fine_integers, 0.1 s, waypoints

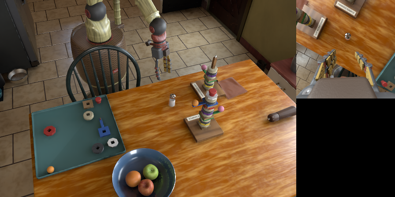R 609 62 194, 16 5 -99, 23 -97 -2, 69. Base. Camera 1381 -679 1130, -53 43 -73, 63 78 1
60933,6183,19386,-30757,-3507,-2577,6942,0,0,0

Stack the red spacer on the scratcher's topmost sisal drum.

58239,-3449,17818,-30953,-2988,-2545,6941,49,-64,0
